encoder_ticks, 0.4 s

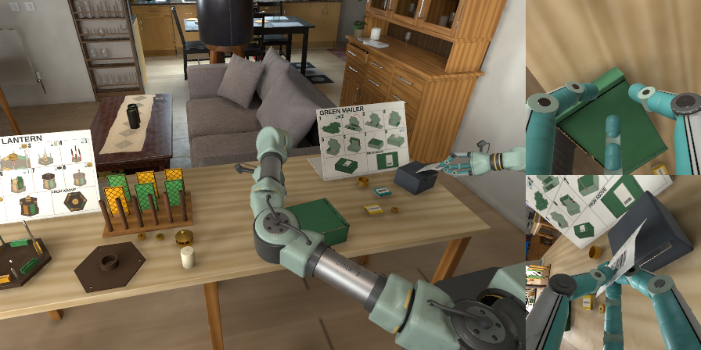R joints 68 60 -62 85 -92 45 -35, 677 -326 943, 71 52 -47, -38 -28 -88, 0, tips 0 -9 146, 7 4 146, -5 3 146. L joints 97 46 -81 68 -134 112 -11, 635 389 962, 24 2 -97, 97 8 24, 38, tips 0 27 147, 24 -13 146, -23 -14 147. Torso joints 263. Base. Camera -149 623 1605, 80 -23 -56, -27 -96 1
2825,2732,1344,3013,997,2558,1645,0,0,-9,146,7,4,146,-5,3,146,3151,2570,1123,2819,526,3324,1926,38,0,27,147,24,-13,146,-23,-14,147,263,0,0,2048

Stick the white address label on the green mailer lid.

2828,2734,1345,3015,998,2563,1645,0,0,2,140,-6,-3,138,9,-5,137,3151,2570,1122,2819,526,3324,1926,38,0,28,147,24,-14,147,-23,-14,147,263,0,0,2048
